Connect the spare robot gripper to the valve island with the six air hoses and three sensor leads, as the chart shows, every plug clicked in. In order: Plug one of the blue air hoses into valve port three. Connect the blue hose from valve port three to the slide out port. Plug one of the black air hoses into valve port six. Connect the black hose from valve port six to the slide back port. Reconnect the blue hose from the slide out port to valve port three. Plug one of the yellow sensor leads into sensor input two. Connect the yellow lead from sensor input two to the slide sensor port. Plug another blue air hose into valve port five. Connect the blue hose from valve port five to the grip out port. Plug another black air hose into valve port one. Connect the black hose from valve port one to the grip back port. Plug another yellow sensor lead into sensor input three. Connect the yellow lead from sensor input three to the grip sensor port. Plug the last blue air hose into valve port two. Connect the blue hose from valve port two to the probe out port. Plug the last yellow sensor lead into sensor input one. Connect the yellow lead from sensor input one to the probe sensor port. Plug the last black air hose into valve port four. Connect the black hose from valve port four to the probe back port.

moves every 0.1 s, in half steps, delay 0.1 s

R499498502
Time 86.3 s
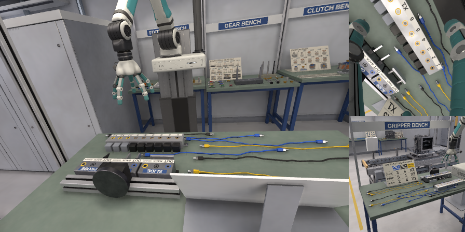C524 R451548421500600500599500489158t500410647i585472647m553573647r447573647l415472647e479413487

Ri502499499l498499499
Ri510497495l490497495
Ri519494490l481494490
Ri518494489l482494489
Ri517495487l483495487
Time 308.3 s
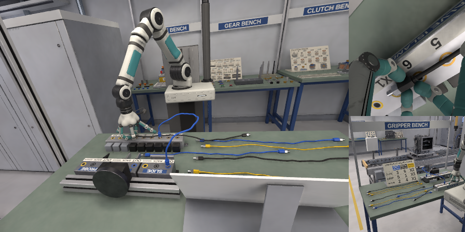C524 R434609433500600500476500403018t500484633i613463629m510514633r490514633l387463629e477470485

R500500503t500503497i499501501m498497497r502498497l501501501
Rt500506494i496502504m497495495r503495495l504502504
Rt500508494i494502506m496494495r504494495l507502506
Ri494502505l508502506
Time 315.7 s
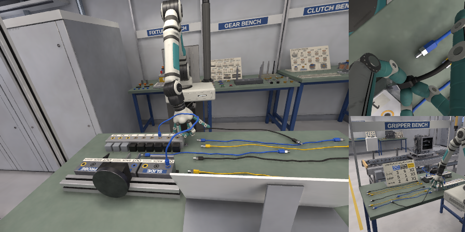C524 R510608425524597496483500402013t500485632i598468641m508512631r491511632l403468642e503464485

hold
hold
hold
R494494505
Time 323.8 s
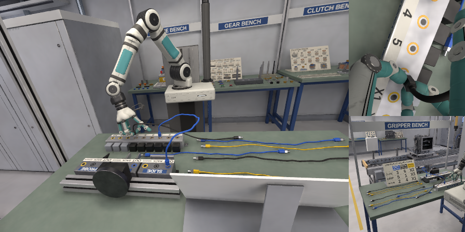C524 R437603430523595480436499423011t500486632i598468641m508512632r493510630l402468642e474469490

hold
hold
hold
R500500503500500503500t500513490m493489492r505492494
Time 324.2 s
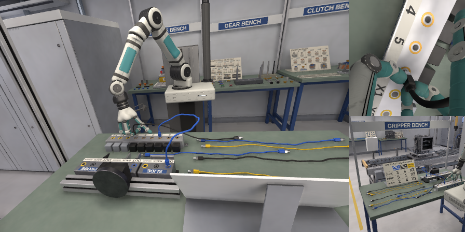C524 R437604430518597484436499423011t500486632i598468641m508512632r493510630l402468642e475468489

R500500503498500506500t500518484m490485486r508488489l497499498
R500504503t500519483m490484485r509488488
R500508503t500520483m489484485l498500499
R499512502r509487488
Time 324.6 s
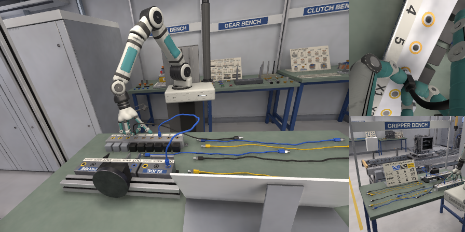C524 R438604430516597483436497423011t500486632i598468641m508512632r494510630l400467640e476468490

R499514502t500520482r509487487
R499514502
R499516502
R499516502
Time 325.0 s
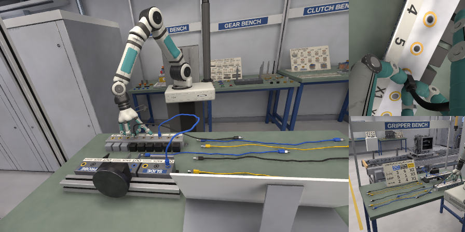C524 R438605430516597483436497423011t500487632i598468641m508512632r494510630l400468640e475468489

R499516502
hold
hold
hold
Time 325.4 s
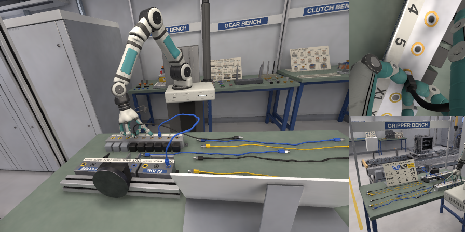C524 R438606430516597483436497423011t500486632i598468641m508512633r494510630l400468640e475469489

hold
hold
R499506502t500518483i503499498m489484485r508487488
R499502502t500512490i507498495m493489491r504492494l495498496
R499494502t500500497i512496490m500499497r498501500
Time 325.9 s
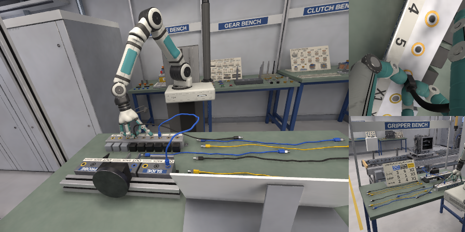C524 R437606430516597483436497423011t500486632i601467640m508512633r494510630l399468640e475469489

R496484505t500498500i509497493m501500500r497503502l490496491
R490466513502500501500t500494500i507498494m503504500r494507502l490497491
R486452525503500502500t500496501i506498494m502502500r497504502
R476444545505500504500t500495501i508497492m503504500r496504501
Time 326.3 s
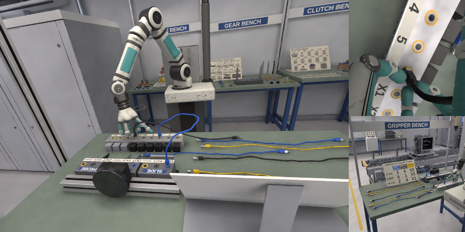C524 R436602432515598484436497423019t500482632i608465633m510514632r490514632l390464631e477466492

R465442559506500505500t500494500i507497492m504505500r496505500
R461446565509500504500t500492500i503499497m505507500r494508500
R465456563509500504500t500490500i499500501m506508500r494509500
R474468548t500492501m505507501r495508501
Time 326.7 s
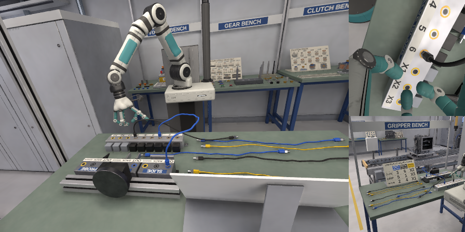C524 R429590444512599489436499423034t500474633i615462627m514520632r485520632l387464629e481462501

R484480531504500501500i498501502
R491490516t500498500i499501501
Rm501501500
R502500501
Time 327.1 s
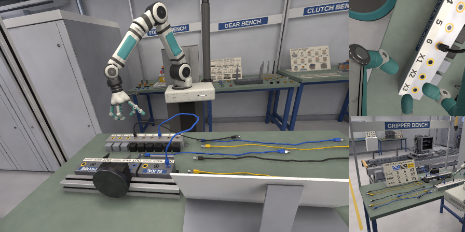C524 R425586450511599491436500423048t500468633i612463629m518526633r482526633l387464629e482461503

hold
hold
hold
R517498500500498503500
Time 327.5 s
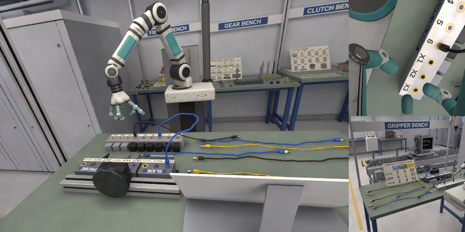C524 R425587450511599491436500423048t500468633i613464629m519526633r481526633l387464629e482461503

R538498499500494503500
R571494499502488504500t500501500r500499500
R598494499501482506500m499499500
R621492499501478506500t500502499i500500501m499499499r501498499l501500501
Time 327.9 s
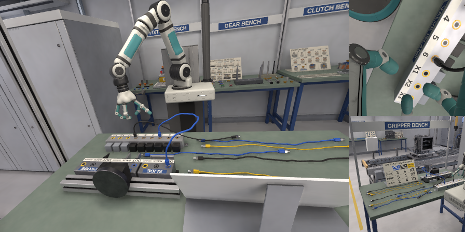C524 R439586449508599493443499418048t500468633i613464629m519526633r481526633l387464629e491458507

R634492499501476506500t500500499m499499500r500499500l500499500
R637492498504476505500t500501500m499499499r501499499l500500501
R637492498504476505500t500503499i496501504m498496498r502497498l503501503
R637492498502474504500t500501500i500500499m500499500r501499500l500501500
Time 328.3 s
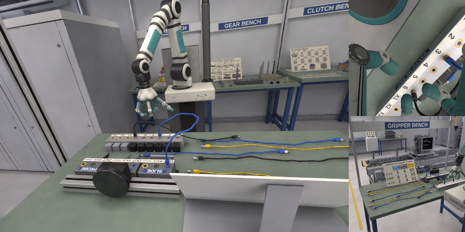C524 R468585449504600496459498409044t500470632i612464630m517524632r482524632l388463630e505455517

R637492498503474502500i499500500m499499500r501499500l501500500
R634492496503474502500t500498501i502499498m500501501r500500501l497499497
R630494493503470502500t500498501i503499497
R614500488502462501500t500502499i502499498m498498499r502498499l497499497
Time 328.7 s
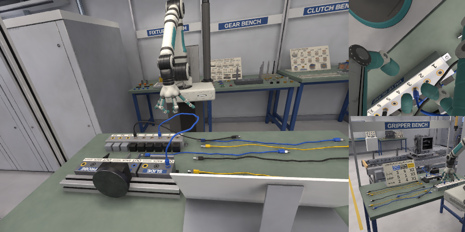C524 R497583448500600499478499402043t500469633i611464631m517524632r483523632l391465633e509455525

R596504482503452500500t500499500i502500498m500499500r500499500l496499496
R575508471501438498500t500500501m501500500r500500501
R559514465501428498500t500503499i499501501m498497499r502497499l498499498
R548516463501422498500t500499500i501500499m500500501r500500501l496499496
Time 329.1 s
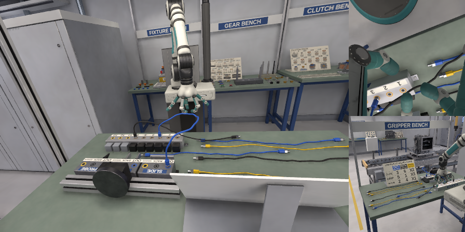C524 R515585442499600500522500402041t500470633i612464630m517522632r484522632l391465633e509455518

R545518464500422497500t500502500m499500501
R543516463500422497500i501499499l497499498
R543516463500420497500r501500500l496498496
R545516464500420497500t500502500m500499500r501500500
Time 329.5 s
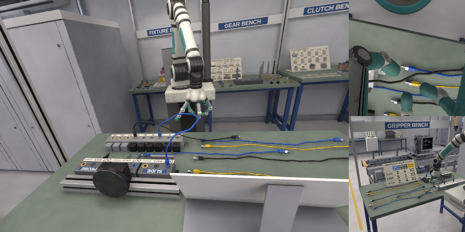C524 R525589434500600500573501431039t500472633i613463629m516522633r484522633l389464631e511456507

R544518465498422499500r501499500l498499498
R544516465500422500500
R544516465500422500500t500501500m499499500
R544516465498422499500
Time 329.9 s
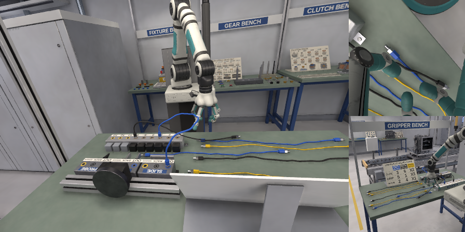C524 R535593426499600501599501484037t500474633i613463629m516521633r485521633l387463629e516459496

R544516465498420499500t500501500r500499500
R545516464498420499500
R545516464500422497500t500501500
R544516465501422498500m500499500
